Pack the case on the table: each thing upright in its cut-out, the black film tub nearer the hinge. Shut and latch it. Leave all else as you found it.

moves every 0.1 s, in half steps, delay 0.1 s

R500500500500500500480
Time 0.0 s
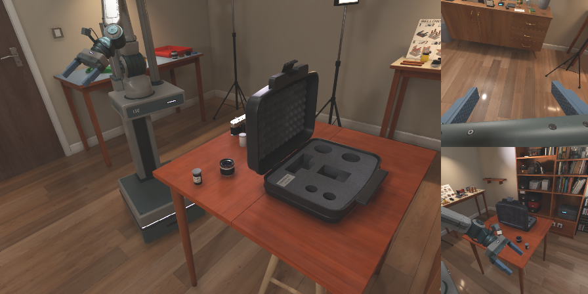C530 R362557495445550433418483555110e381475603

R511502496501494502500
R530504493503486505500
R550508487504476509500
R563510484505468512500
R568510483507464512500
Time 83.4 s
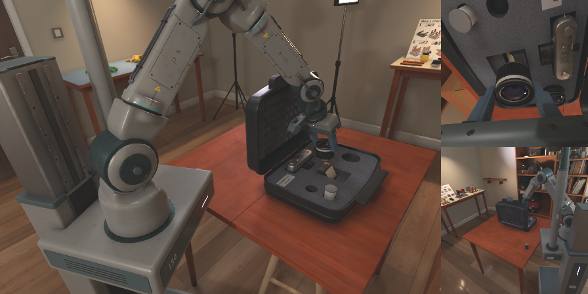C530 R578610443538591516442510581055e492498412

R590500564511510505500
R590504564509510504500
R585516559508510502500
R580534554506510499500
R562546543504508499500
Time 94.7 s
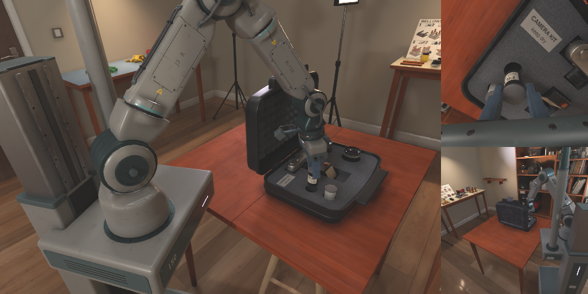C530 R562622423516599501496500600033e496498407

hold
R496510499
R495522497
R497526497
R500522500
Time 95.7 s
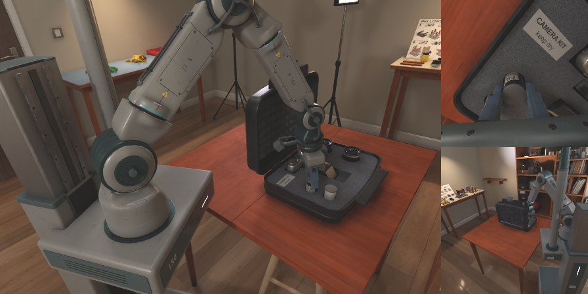C530 R561631422516599501496500600033e501503409

hold
hold
R500500500500500500515
hold
hold
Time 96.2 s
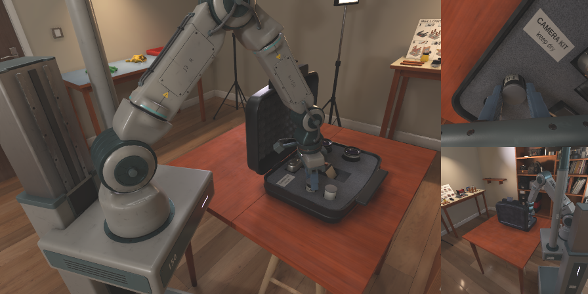C530 R562632422516599501496500600048e502504409

hold
R500486500
R498462501500498498500
R499434506501494494488
R501412515501488488500
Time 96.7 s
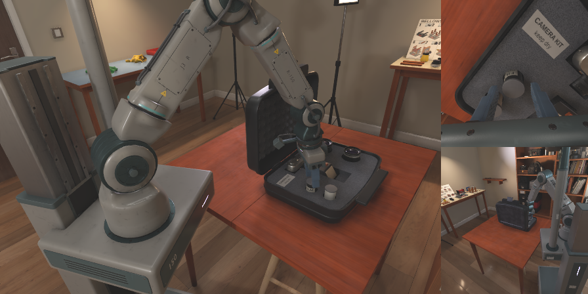C530 R561627423517598501495500600048e499501408

R503400523502484484500
R503398531504482484500
R506400534504480482500
R506400536504480482500
R506400536502480482500
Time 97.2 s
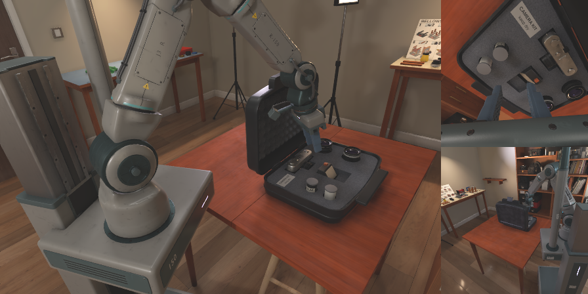C530 R562600430531595508478499598036e483488402

R506400536502480482500
R505400538507480481500
R503400540508478481500
R503402540508478483500
R502402546508480483500
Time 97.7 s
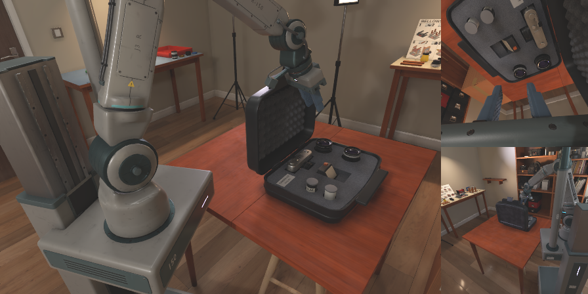C530 R563572441544587520459499591036e469481393

R499404549510480482500
R494404550510478482500
R491410557510476482500
R484416568512476482500
R473436578514476483500
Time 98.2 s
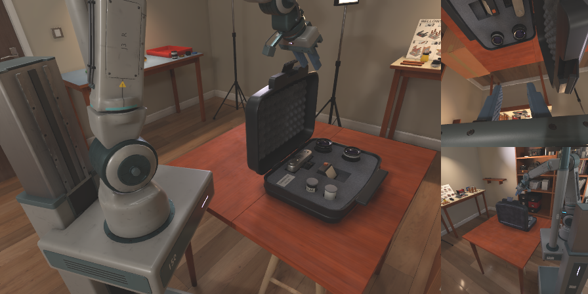C530 R561544457552575540440500580036e460477386

R461464585514476483500
R460492581511480486500
R467512560509486490500
R482516535508492494500
R493508513
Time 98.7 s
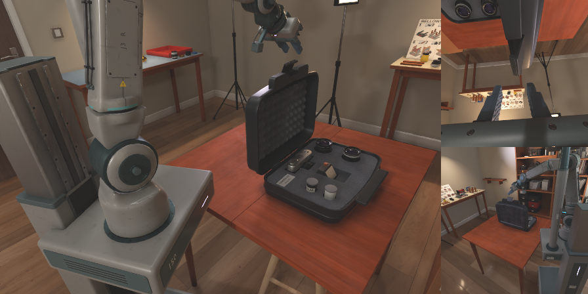C530 R553541474553565554428500569036e459477387

hold
hold
hold
R500524500
R502546499500498500492
R523544481505498505500
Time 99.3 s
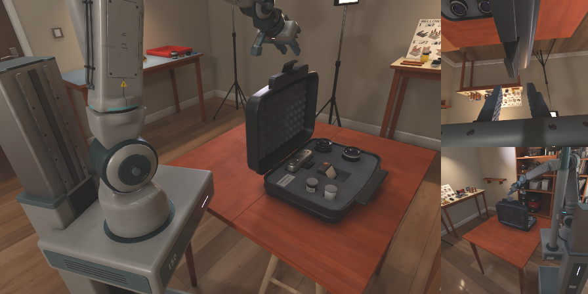C530 R552544475553564556428500569036e459477387

R542530461510500511500
R559522442511500513500e543508481
R569520434513500515500
R574522429515500516500
R577526428517500516500
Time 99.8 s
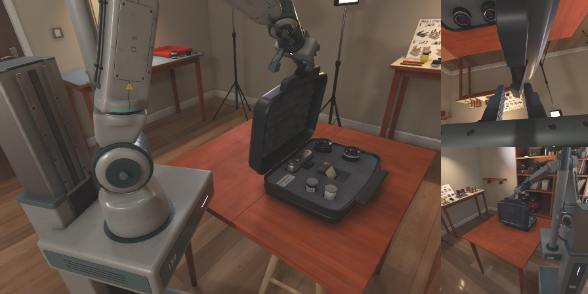C530 R564552464547564561428488568028e470479384

R574534429517500516500
R571540433517500516508
R567546434517500516500
R564554437517500516507
R561562442516500518500
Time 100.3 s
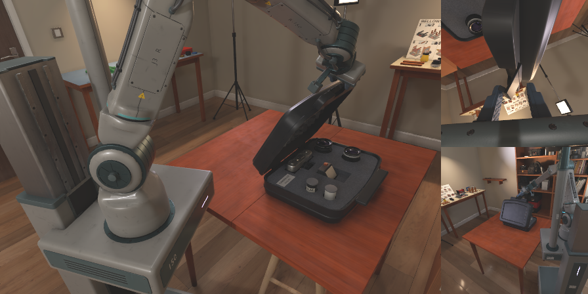C530 R584562445537560571432466565036e489487376

R556568445516500518500
R551576448517500516500
R548580452515500516508
R545584457515500516500
R540586462517500516500e568582475
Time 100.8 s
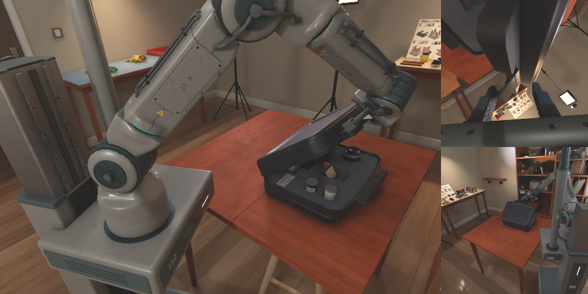C530 R601584429526554580439445557052e515508364

R535592465516500518500
R530596470516500518500
R522596476517500516500
R517592481515500516500
R513582489513500513500
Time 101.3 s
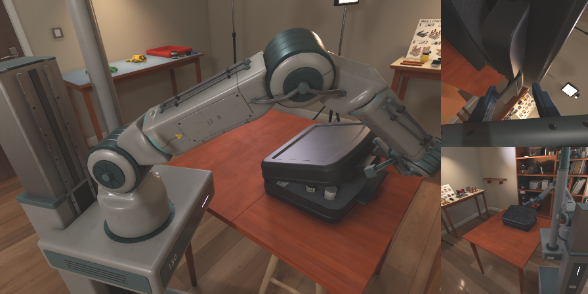C530 R609607421519545587449429548053e528529359

R508570494510500511500
R505558497508500510500
R502548499508500508500
R508534494507500506500
R516514485503500505500
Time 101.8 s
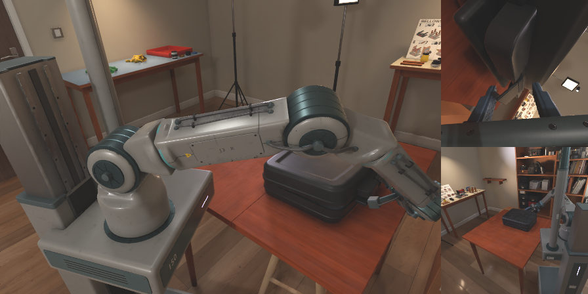C530 R612626419515538591457420541053e535550356

R526500475
R532496469
R524498475
hold
hold
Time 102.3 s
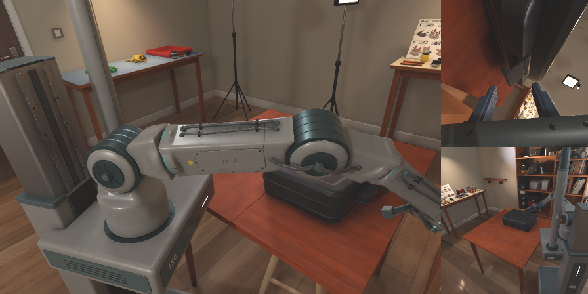C530 R618628413514537592458418539052e536559356

hold
hold
R502516500500500500472
R501532502
R497540505
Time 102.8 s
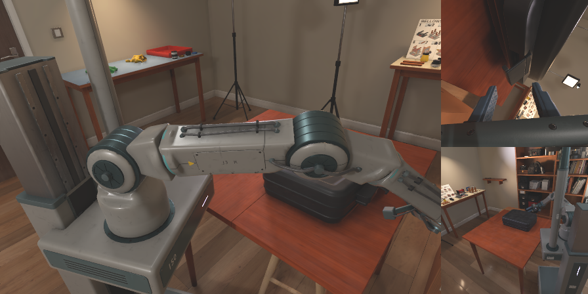C530 R619629413514537592458418539048e536560356

R492536508
R487536513
R486528515
R487518513
R488510509e501494504
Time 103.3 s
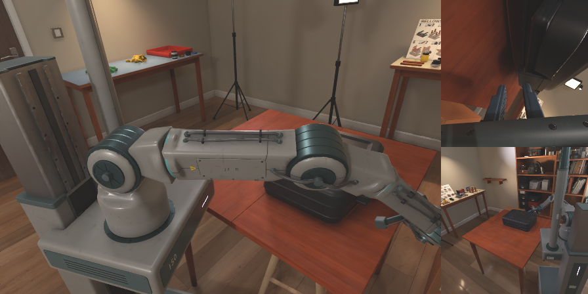C530 R617638415514537592458418539024e537565357

R492506506500500500500e499492506
hold
hold
R495506505
R495504503
R509494488496500501500
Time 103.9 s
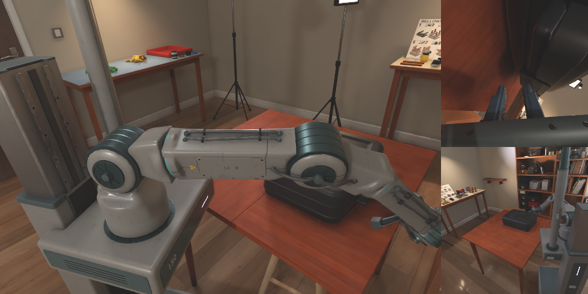C530 R616639416515536592459418539024e537565357

R519478472490502500500
R511460463480506497500
R494452466470510497500
R479450475466512498500
R472452479466512498540
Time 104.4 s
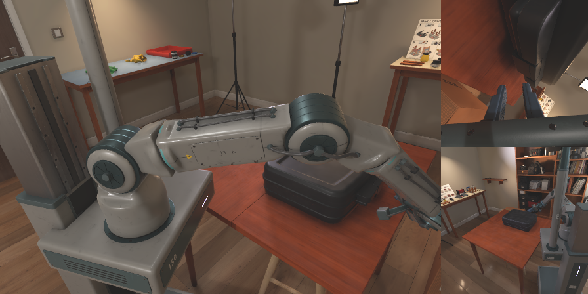C530 R617630409521551583460426555024e535551357

R473454477466514498540
R473454477464514498540
R472454479464512498540
R472456481467512499540
R477464484474510498516
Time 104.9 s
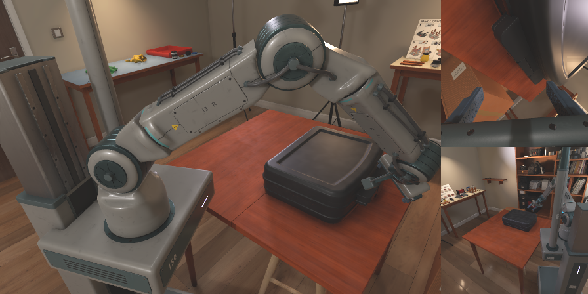C530 R608617402533576557469452582105e522516367

R484474488480506499500
R493486494488504499500
hold
hold
hold
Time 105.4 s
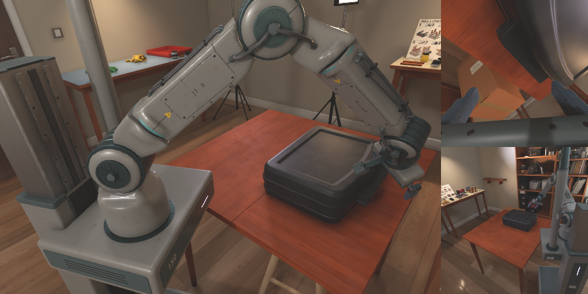C530 R606613401535580548471461587110e517510371

hold
hold
hold
R500502502
hold
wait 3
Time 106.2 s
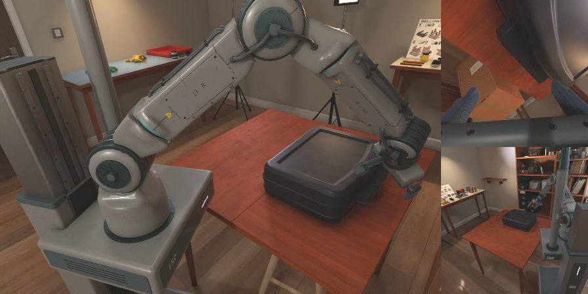C530 R606613401535580548471460587110e518511371

hold
hold
hold
hold
hold
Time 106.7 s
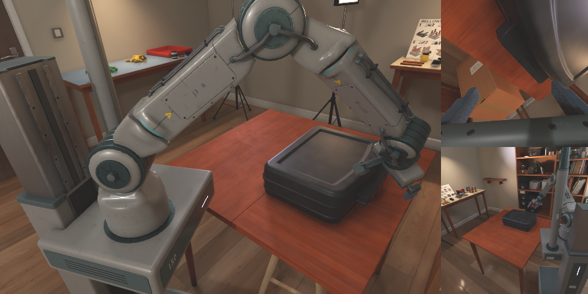C530 R606613401535580548471460587110e518511371

done
